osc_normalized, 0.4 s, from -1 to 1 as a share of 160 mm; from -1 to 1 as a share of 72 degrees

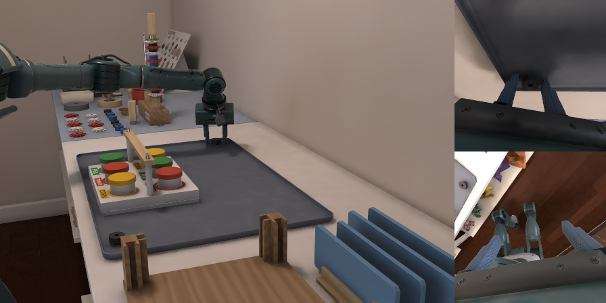R 269 -175 296, -1 0 -100, 0 -100 0, 110. L 395 766 19, -11 39 -91, -97 -26 0, 41. Base. Camera 860 -734 448, -26 92 -29, 96 27 -2

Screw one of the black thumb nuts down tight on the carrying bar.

[0.000, 0.000, 0.000, 0.000, 0.000, 0.000, -1.00, 0.000, 0.000, 0.001, 0.000, 0.000, 0.000, 0.62, 0.000, 0.000, 0.000]
